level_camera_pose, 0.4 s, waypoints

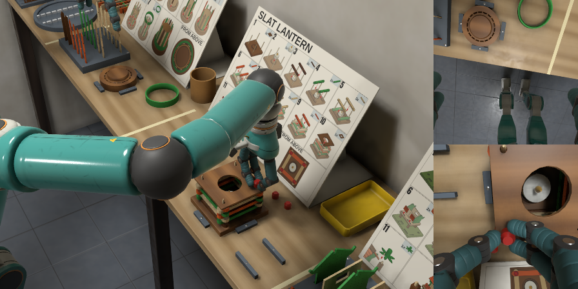R 84 859 914, 0 100 1, -54 -1 84, 6, tips 0 -13 145, 12 10 146, -12 10 146. L -284 690 1327, 0 100 0, 63 0 -77, 126, tips 0 75 145, 12 -74 147, -12 -74 147. Base. Camera 953, 0 64 77, 100 0 0
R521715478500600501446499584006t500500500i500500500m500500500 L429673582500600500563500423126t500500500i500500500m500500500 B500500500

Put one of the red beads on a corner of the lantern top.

R521715478500600501446499584014t500495500i500505500m500505500
